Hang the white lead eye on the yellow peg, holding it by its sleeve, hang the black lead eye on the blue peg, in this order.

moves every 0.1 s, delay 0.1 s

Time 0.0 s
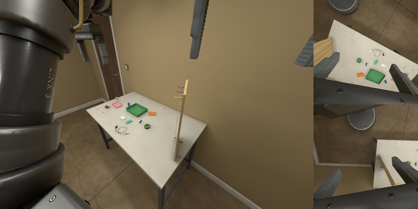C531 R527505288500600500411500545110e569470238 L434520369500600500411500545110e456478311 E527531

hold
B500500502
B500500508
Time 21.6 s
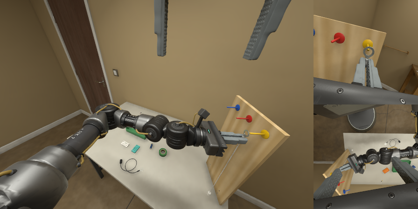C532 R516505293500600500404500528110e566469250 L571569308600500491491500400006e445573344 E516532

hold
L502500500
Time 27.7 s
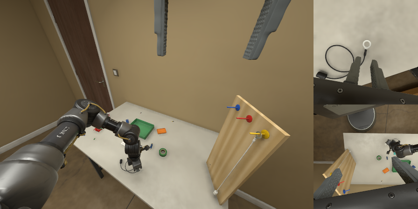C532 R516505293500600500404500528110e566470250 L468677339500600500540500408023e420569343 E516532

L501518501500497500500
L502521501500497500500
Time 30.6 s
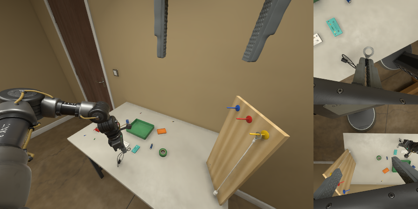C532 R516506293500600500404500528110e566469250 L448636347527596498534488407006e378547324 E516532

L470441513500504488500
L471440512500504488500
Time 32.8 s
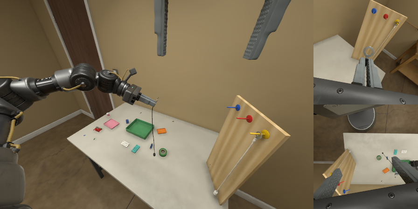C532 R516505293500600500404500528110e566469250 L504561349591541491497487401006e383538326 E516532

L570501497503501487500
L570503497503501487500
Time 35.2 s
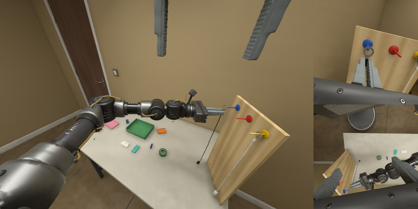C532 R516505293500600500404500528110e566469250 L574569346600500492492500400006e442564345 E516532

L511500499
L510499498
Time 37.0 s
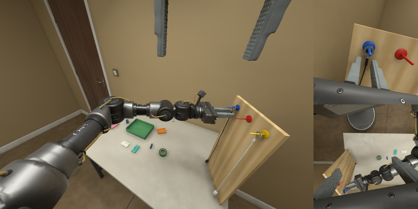C532 R516506293500600500404500528110e566469250 L583570345600500491491500400022e451565344 E516532

hold
L493500500
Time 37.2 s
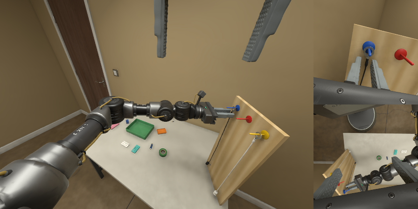C532 R516506293500600500404500528110e566469250 L583570345600500491491500400022e451565345 E516532

L485500502500500500540
L473500507500500500540
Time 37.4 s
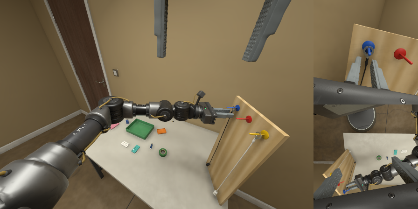C532 R516506293500600500404500528110e565469250 L581570345600500491491500400022e448565345 E516532

L464500512500500500540
L460500516500500500540
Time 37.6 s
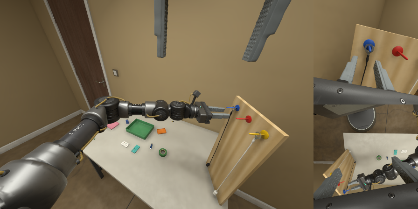C532 R516506293500600500404500528110e566469250 L574570347600500491491500400051e442565345 E516532

L463500517
L472500513
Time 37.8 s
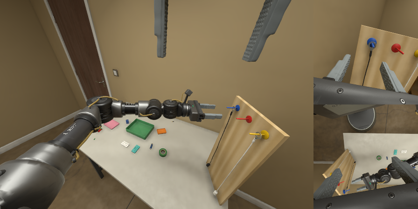C532 R516506293500600500404500528110e566469250 L567570351600500491491500400077e435565345 E516532

L482500509
L492500504
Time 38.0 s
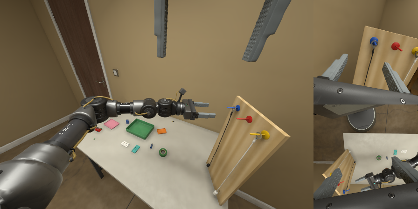C532 R516506293500600500404500528110e566469250 L562570353600500491491500400077e431565345 E516532

hold
hold
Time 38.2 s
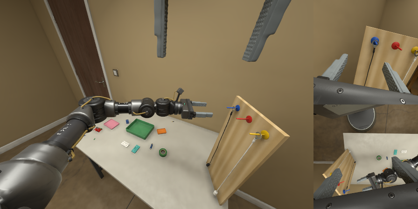C532 R516506293500600500404500528110e566469250 L561570353600500491491500400077e430565345 E516532

L500499500
hold
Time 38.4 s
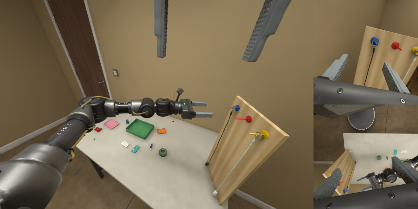C532 R516506293500600500404500528110e566469250 L561570353600500491491500400077e430565345 E516532

hold
hold
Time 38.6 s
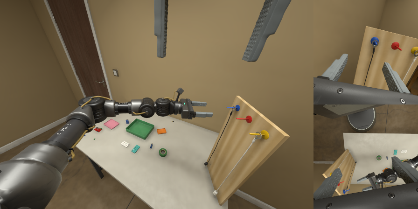C532 R516506293500600500404500528110e566469250 L561570353600500491491500400077e430565345 E516532

hold
hold
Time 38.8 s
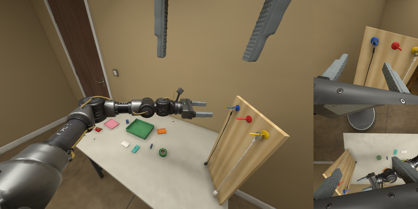C532 R516506293500600500404500528110e566469250 L561570353600500491491500400077e430565345 E516532

hold
hold
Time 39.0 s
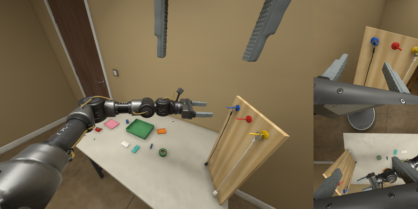C532 R516506293500600500404500528110e566469250 L561570353600500491491500400077e430565345 E516532

hold
hold
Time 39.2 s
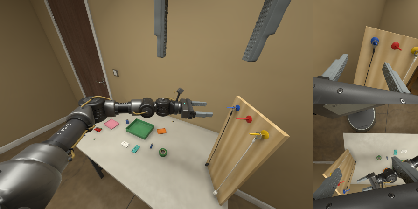C532 R516506293500600500404500528110e566469250 L561570353600500491491500400077e430565345 E516532

hold
hold
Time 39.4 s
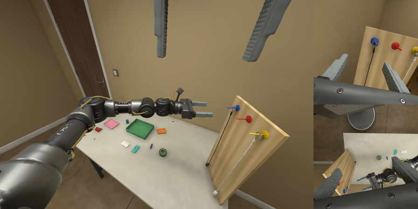C532 R516506293500600500404500528110e566469250 L561570353600500491491500400077e430565345 E516532

hold
hold
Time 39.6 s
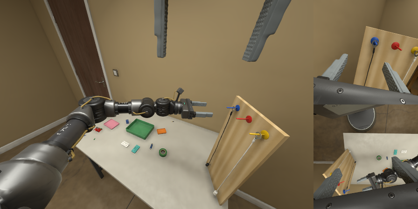C532 R516506293500600500404500528110e566469250 L561570353600500491491500400077e430565345 E516532

hold
hold
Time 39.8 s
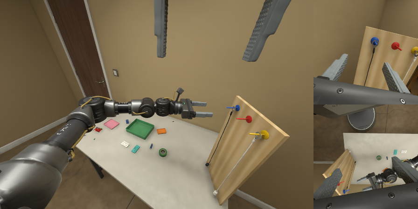C532 R516506293500600500404500528110e566469250 L561570353600500491491500400077e430565345 E516532

hold
hold
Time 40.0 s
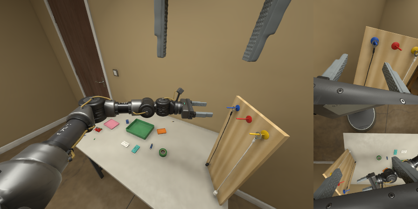C532 R516506293500600500404500528110e566469250 L561570353600500491491500400077e430565345 E516532

done
